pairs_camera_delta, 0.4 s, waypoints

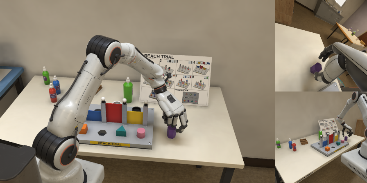R 180 169 1365, -1 82 57, 71 40 -57, 61, tips 21 25 176, 34 108 178, 9 107 178, -14 57 94, -30 56 85. Base. Camera 1736, 2 -83 -56

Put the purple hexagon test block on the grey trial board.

position x=-1 y=+21 z=+13 rotation rx=+0.0 ry=+0.0 rz=+0.0 grip=-12 thumb thumb_x=+0 thumb_y=+6 thumb_z=+0 index index_x=+0 index_y=-6 index_z=+0 middle middle_x=+0 middle_y=-8 middle_z=+0 ring ring_x=+0 ring_y=+0 ring_z=+0 little little_x=+0 little_y=+0 little_z=+0 | base forward=+0 left=+0 turn_left=+0.0
